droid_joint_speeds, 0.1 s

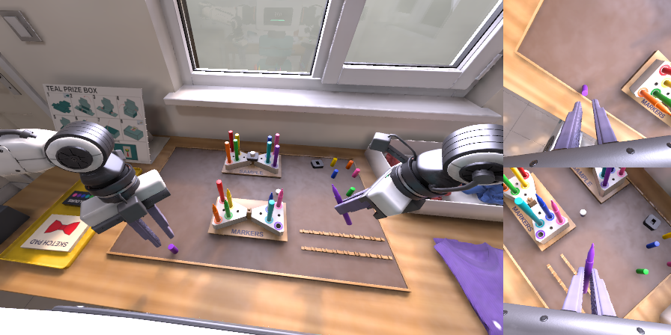R joints 106 68 -108 132 -95 66 21, 395 -211 138, 24 22 -95, 68 -73 0, 12. L joints 109 71 -115 136 100 -78 -74, 284 238 114, -12 -13 -98, 70 -71 0, 21. Torso joints 319. Base. Camera 149 8 528, 68 6 -73, 9 -100 0

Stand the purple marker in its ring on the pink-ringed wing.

[-0.24, 0.20, 0.03, 0.05, -0.13, -0.66, -0.57, 1.00, -0.23, 0.00, -0.12, -0.04, -0.28, 0.18, -0.02, 0.84, 0.000, 0.000, 0.000, 0.00]
